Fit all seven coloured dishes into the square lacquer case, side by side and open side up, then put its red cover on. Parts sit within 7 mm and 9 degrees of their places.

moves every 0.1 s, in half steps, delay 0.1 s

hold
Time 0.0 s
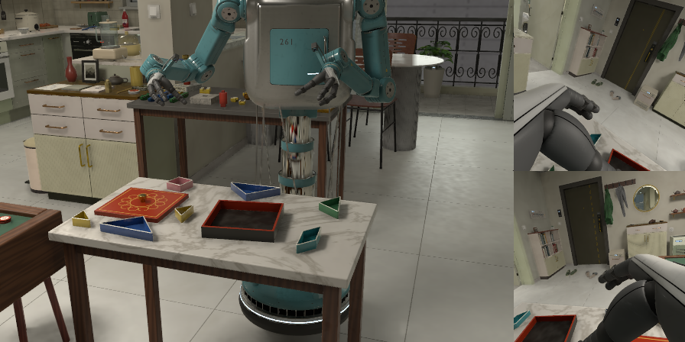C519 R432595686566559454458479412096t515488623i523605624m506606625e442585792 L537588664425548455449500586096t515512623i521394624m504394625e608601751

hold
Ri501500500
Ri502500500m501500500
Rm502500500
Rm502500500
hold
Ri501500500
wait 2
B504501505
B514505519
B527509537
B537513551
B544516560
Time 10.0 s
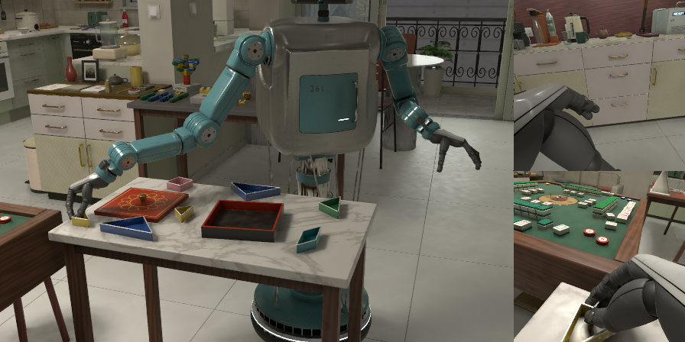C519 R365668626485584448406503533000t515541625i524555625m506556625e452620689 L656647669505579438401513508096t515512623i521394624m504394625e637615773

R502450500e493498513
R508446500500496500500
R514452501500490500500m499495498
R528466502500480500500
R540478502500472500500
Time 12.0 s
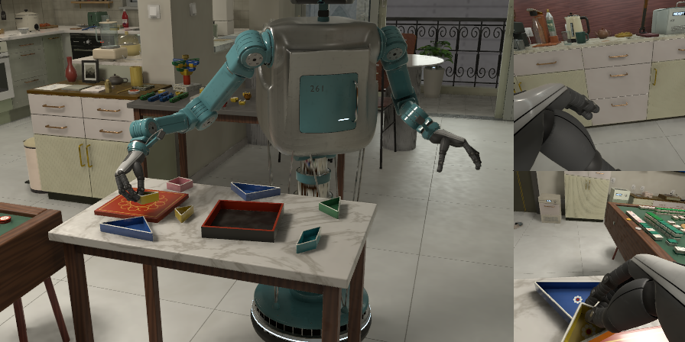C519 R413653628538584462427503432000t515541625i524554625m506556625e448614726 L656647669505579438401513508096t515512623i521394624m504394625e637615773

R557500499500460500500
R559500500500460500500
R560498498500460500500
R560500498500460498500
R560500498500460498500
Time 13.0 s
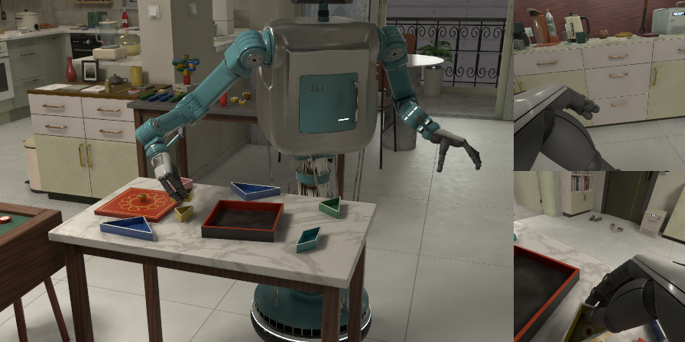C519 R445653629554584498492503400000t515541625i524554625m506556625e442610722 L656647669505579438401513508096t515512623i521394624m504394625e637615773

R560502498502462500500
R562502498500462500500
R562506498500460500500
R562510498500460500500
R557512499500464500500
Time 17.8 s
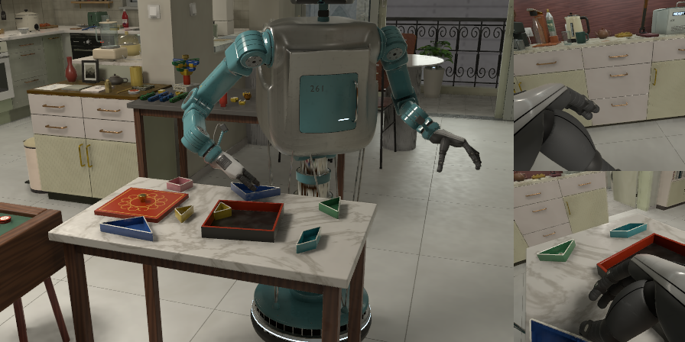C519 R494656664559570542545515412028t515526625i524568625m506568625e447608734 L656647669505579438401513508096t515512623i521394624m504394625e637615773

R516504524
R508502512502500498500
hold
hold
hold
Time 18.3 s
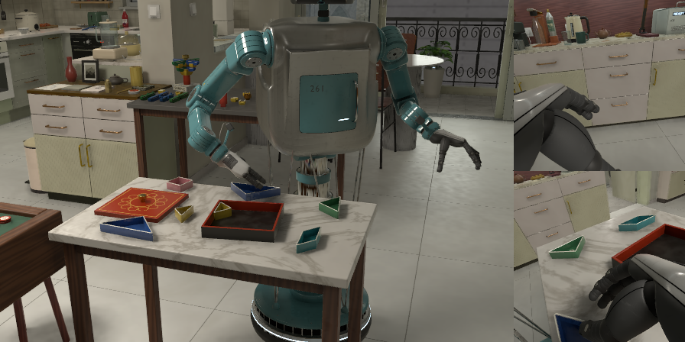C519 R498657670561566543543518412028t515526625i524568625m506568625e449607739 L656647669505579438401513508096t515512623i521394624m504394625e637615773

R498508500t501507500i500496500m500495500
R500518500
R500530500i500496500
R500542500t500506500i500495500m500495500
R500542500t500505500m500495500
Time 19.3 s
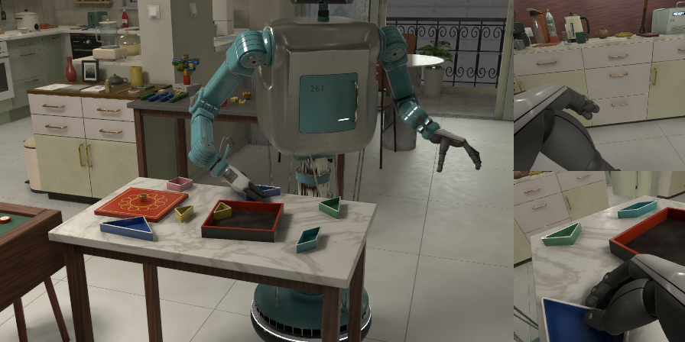C519 R498669670561566543543518412003t515538625i524557625m506556625e452611737 L656647669505579438401513508096t515512623i521394624m504394625e637615773

Ri500495500m500500499
Rt500507497i499499499m500498498
Rt501514495i498497498m500495497
Rt502521493i498494497m499492497
R500492500t501515495i499495498m499493497
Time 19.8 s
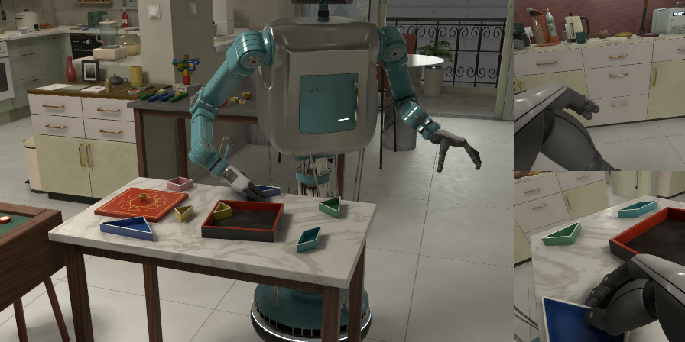C519 R498669670561566543543518412000t515540624i523554625m507555625e452611737 L656647669505579438401513508096t515512623i521394624m504394625e637615773

R500482500
R500464500t502513496
R500450498e492488509
R501446486t502514495
R500452469500498500500t502516494i498494498m500491496
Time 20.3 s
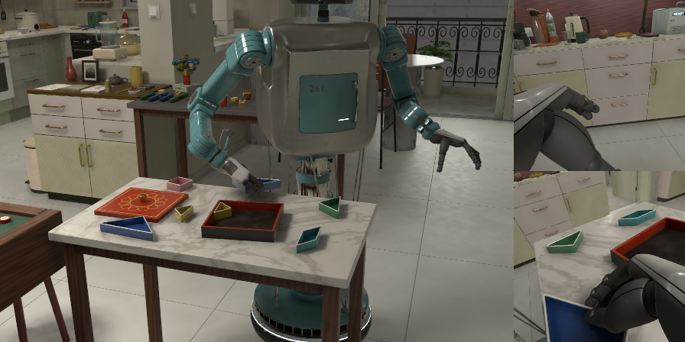C519 R498660670561567543543518412000t515541625i524554625m506556625e450609739 L656647669505579438401513508096t515512623i521394624m504394625e637615773

R499464443500494498500t502518493i498493497
R500480420500492498500t502519492m500490495
R499494404500490500500
R499502394500490500500
R499506392500490500500
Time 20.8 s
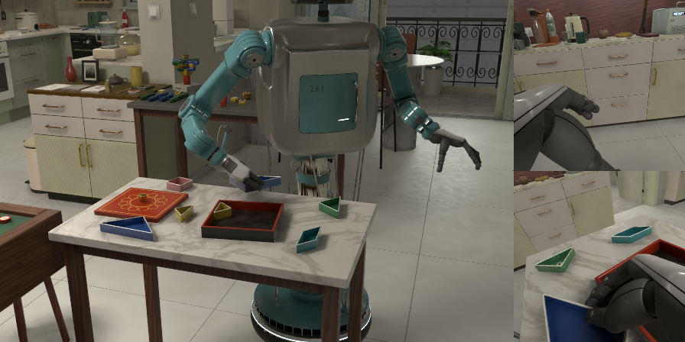C519 R498654651558566547549518415000t515541625i523553625m507556625e445613722 L656647669505579438401513508096t515512623i521394624m504394625e637615773

R500508396500490500500
R500508410500492502500
R500508429500494502500
R499504453500496502500
R500502471
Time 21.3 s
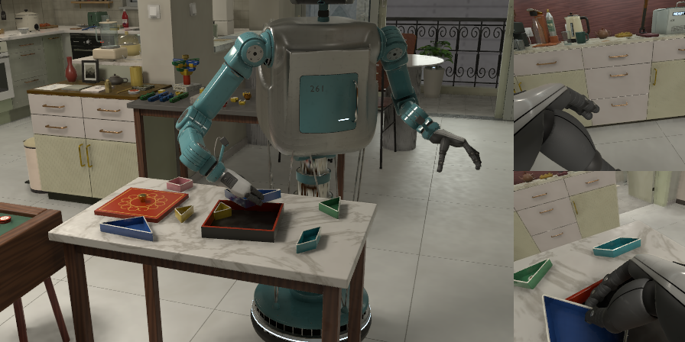C519 R498656628554566552556518419000t515541624i523553625m507556625e446616693 L656647669505579438401513508096t515512623i521394624m504394625e637615773

R501502486498498500500
R501500496
hold
hold
R500502500501500504500
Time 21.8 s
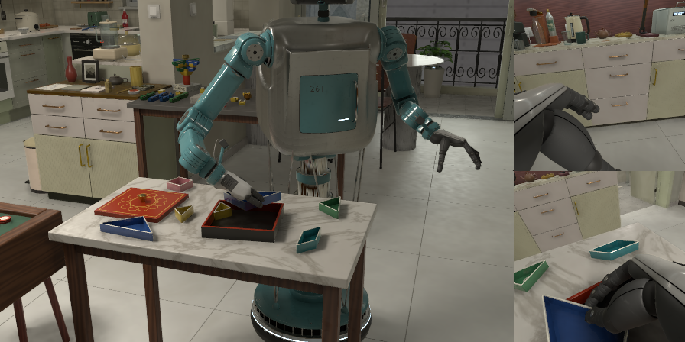C519 R498657625553566552557517420000t515541624i523553625m507556625e447616689 L656647669505579438401513508096t515512623i521394624m504394625e637615773

R500504500502498509500t503518493m498489495
R502508502502496509500
R502512502503496505500
R500516500502498502500
R500516500
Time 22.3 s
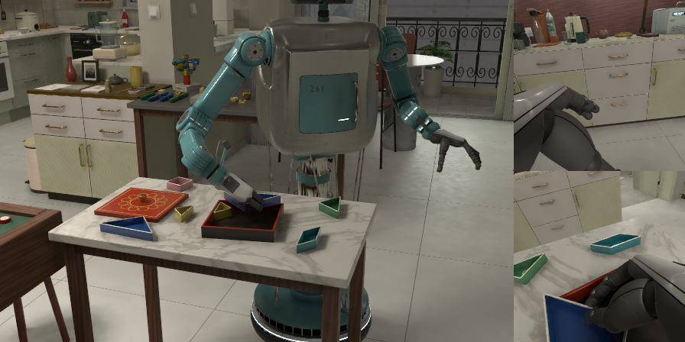C519 R498659626549568555558522421000t515541625i523554625m506555625e447616688 L656647669505579438401513508096t515512623i521394624m504394625e637615773

R500520502
R500522502
R498522502
R495522503
R497516504
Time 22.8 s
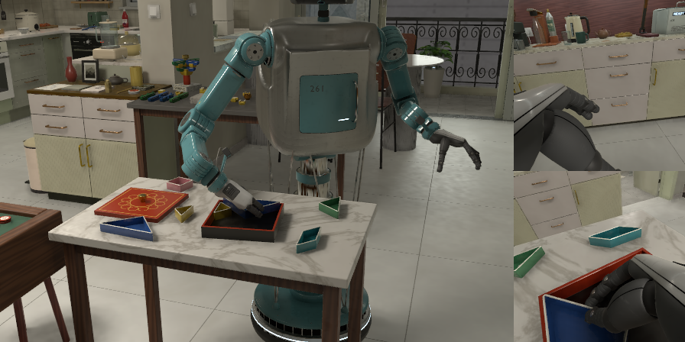C519 R497664626549568555558522421000t515541625i523554625m506555625e449617687 L656647669505579438401513508096t515512623i521394624m504394625e637615773

R498512502
hold
hold
hold
R502500500t501509497i500497499m500495498
R500502500t501500500i500499500m500499500
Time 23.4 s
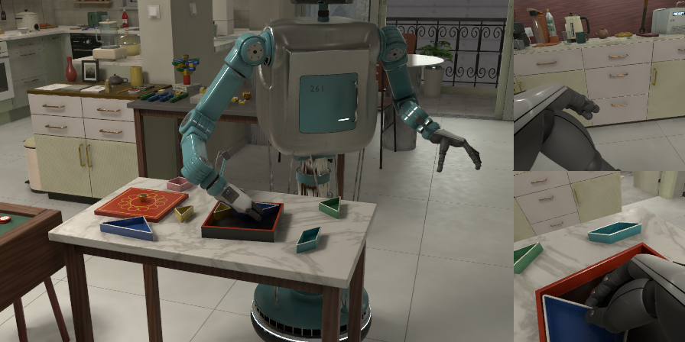C519 R497667626549568555558522421000t515541625i523554625m506555625e449617687 L656647669505579438401513508096t515512623i521394624m504394625e637615773

R500500500t500499500i500501500m500501500
R500498500t500499500i500502500m500502500
R500492500t500499500i500503500m500502500
R500484500t500498500i500503500m500503500
R500472500t500490499i500509500m500508499
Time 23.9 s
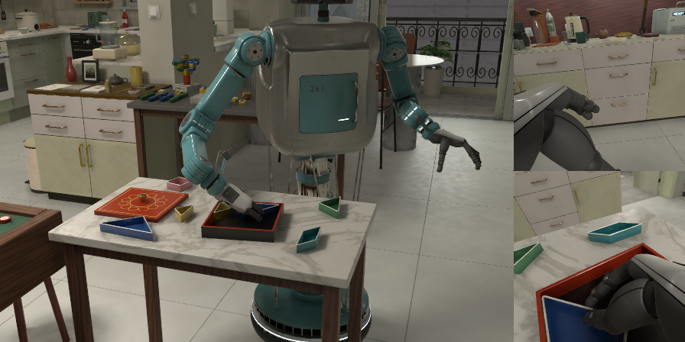C519 R497666626549568555558522421003t515538625i524555625m507558626e449617688 L656647669505579438401513508096t515512623i521394624m504394625e637615773

R496462501t500487499i500513500m500512499
R482456500495502503500i500510501m500509500
R464460499489504506500i500506500m500504500
R439470498482506509500
R417482498478508510500e474482540
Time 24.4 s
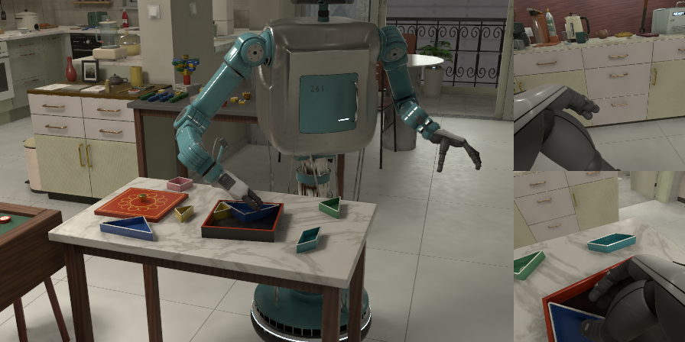C519 R493657626548571551556520420027t515526624i524568626m507569625e444614690 L656647669505579438401513508096t515512623i521394624m504394625e637615773

R403490497473508511500
R396496498471510515500
R394498497471510515500
R393498497471510515500
R393498497471510515500
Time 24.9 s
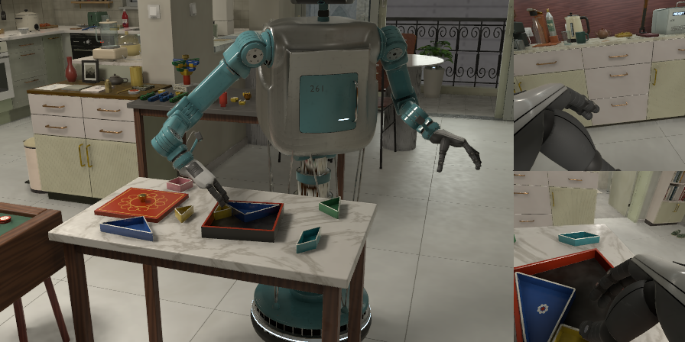C519 R468654624542586528548505412028t515525624i524569625m507568625e438609702 L656647669505579438401513508096t515512623i521394624m504394625e637615773

R394500497470510516500
R394500499470510516500
R394500497470510516500
R396502498471510515500
R396502498471510515500
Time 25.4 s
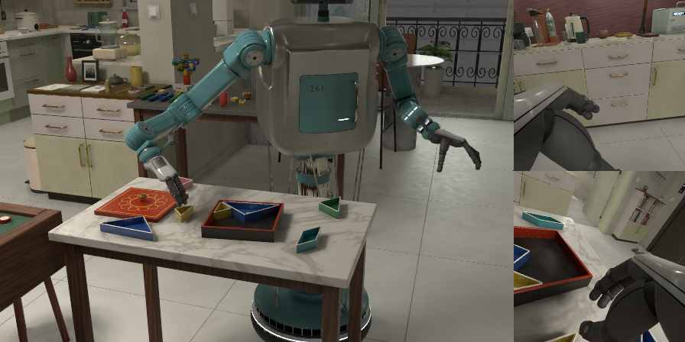C519 R439654622531595498540485409028t515525624i524569625m507568625e438609709 L656647669505579438401513508096t515512623i521394624m504394625e637615773

R396504498471510515500
R401506496471510515500
R415504497475508513500
R433504497481506513500
R455502499488504508500
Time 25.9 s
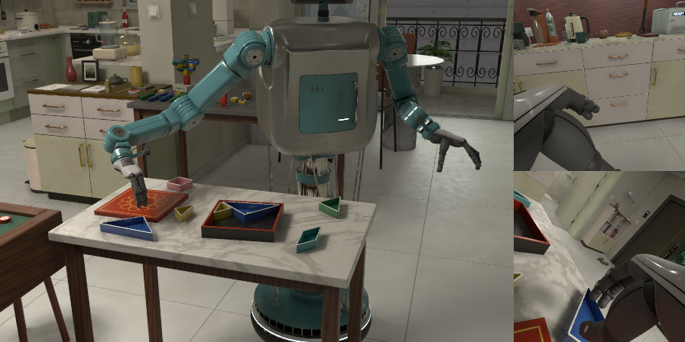C519 R412655620519594471534466413028t515525624i524569625m507568625e438610706 L656647669505579438401513508096t515512623i521394624m504394625e637615773

R472500498493504505500
R486502499495502503500
hold
hold
hold
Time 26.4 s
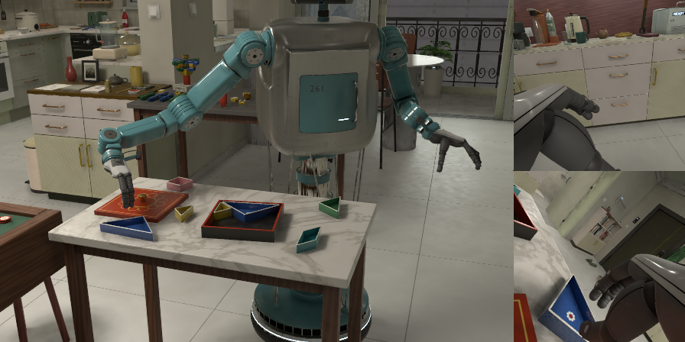C519 R405656620514592464534461414028t515525624i524569625m507568625e438609703 L656647669505579438401513508096t515512623i521394624m504394625e637615773

R502508500t500504500i500496500m500495500
R500516500
R500530500t500504500
R500540500t500504500i500496500m500495500
R502542500i500496500m500495500
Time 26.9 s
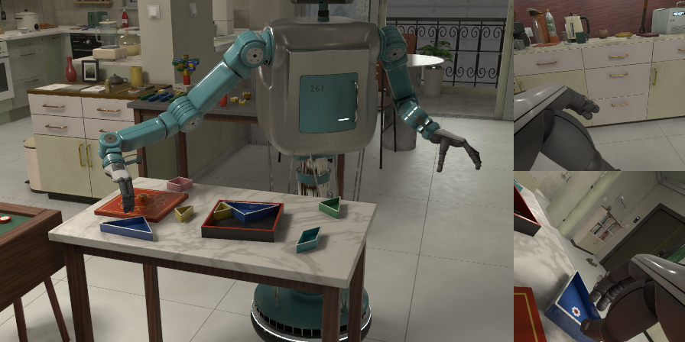C519 R405660620514592464534461414020t515529624i524565625m507564625e439610701 L656647669505579438401513508096t515512623i521394624m504394625e637615773

R500534500t500503500
R500524500t500503500i500496500m500495500
R500514500t500503500i500496500m500495500
R500506500t500504500i500496500m500495500
Rt500504500i500496500m500495500
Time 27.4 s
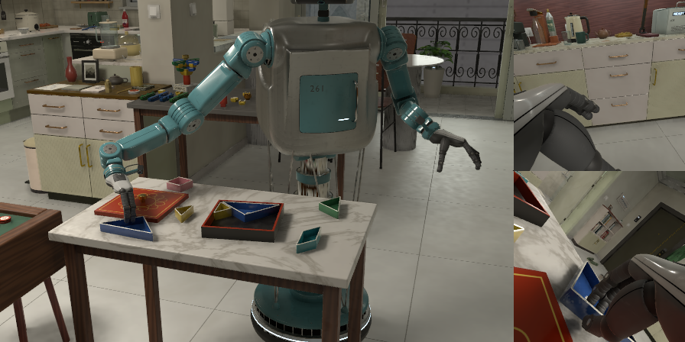C519 R405667620514592464534461414009t515533624i524559625m507556625e440611697 L656647669505579438401513508096t515512623i521394624m504394625e637615773

Rt500504500i500496500m500501500
Rt500504500i500496500
Rt500500501i500495500
Rt500498500i500495500
R500492500t501506498i499498499m500496499
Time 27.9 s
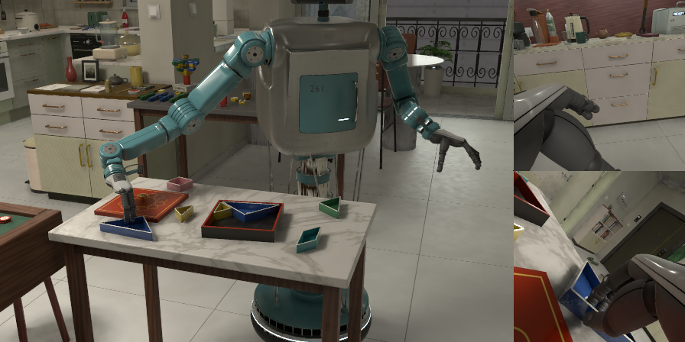C519 R405667620514592464534461414004t515537625i524554626m507556625e440611697 L656647669505579438401513508096t515512623i521394624m504394625e637615773

R500482500t501514495i498496497m499492497
R500464500t502520493i498495497m499490496
R502450500t502517493i498493496m499493496
R508444500500496500500i498491497m499492496
R517450497500490500500t501515494
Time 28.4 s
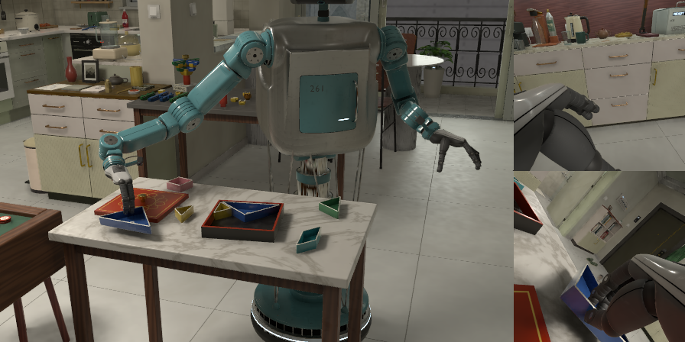C519 R405659620514592464534461414000t516540623i523554625m506554625e439610701 L656647669505579438401513508096t515512623i521394624m504394625e637615773

R530464494500480500500
R544478495500472500500
R555490493498466498500
R561496492498464498500
R563498490500462500500e494492478
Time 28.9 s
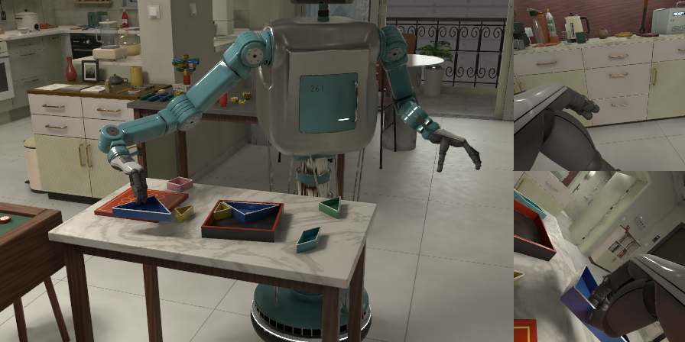C519 R416652618522592468553461424000t515540623i523554625m505554625e437609701 L656647669505579438401513508096t515512623i521394624m504394625e637615773

R563500490500462500500
R563500492500462498500
R563498492500462498500
R563498490500462500500
R563500490500462500500
